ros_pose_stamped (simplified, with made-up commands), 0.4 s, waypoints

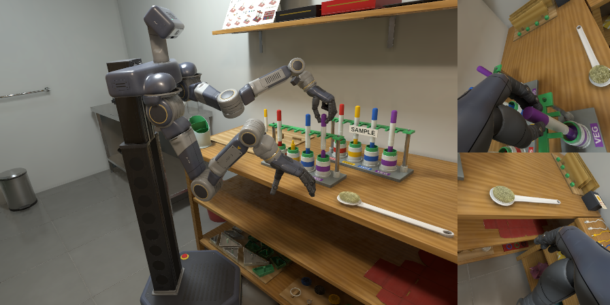R 481 -322 130, 0 0 -100, 100 0 0, 96, tips 15 -12 123, 21 106 124, 4 106 125, -13 107 122, -28 104 102. L 652 16 260, 2 -3 -100, -90 43 -3, 13, tips 15 -33 124, 23 -61 125, 6 -61 125, -10 -43 56, -22 -41 51. Base. Camera 383 -1173 602, -10 93 -36, 99 7 -9
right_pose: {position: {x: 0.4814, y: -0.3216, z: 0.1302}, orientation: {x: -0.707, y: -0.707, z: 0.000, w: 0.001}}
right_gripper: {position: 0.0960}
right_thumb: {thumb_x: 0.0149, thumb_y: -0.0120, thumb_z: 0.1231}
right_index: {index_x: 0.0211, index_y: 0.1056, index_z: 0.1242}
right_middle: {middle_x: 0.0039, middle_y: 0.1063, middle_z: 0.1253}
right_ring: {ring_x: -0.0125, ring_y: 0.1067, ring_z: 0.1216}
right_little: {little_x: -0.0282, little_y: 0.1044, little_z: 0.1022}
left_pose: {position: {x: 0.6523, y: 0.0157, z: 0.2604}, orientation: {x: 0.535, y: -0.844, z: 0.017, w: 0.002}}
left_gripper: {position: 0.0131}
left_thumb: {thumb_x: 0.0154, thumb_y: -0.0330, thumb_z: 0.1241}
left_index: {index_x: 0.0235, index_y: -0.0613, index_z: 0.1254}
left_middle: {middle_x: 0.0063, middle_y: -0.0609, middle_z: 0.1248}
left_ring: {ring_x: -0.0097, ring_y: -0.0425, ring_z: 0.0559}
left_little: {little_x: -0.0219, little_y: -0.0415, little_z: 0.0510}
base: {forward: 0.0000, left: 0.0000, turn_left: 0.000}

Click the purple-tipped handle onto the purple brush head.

right_pose: {position: {x: 0.4813, y: -0.3214, z: 0.1303}, orientation: {x: -0.707, y: -0.707, z: 0.001, w: 0.001}}
left_pose: {position: {x: 0.6523, y: 0.0156, z: 0.2546}, orientation: {x: 0.535, y: -0.844, z: 0.017, w: 0.001}}
left_gripper: {position: 0.0000}
left_thumb: {thumb_x: 0.0183, thumb_y: -0.0597, thumb_z: 0.1136}
left_index: {index_x: 0.0215, index_y: -0.0463, index_z: 0.1194}
left_middle: {middle_x: 0.0054, middle_y: -0.0483, middle_z: 0.1193}
left_ring: {ring_x: -0.0098, ring_y: -0.0423, ring_z: 0.0560}
left_little: {little_x: -0.0215, little_y: -0.0414, little_z: 0.0513}
base: {forward: -0.0001, left: 0.0002, turn_left: 0.000}
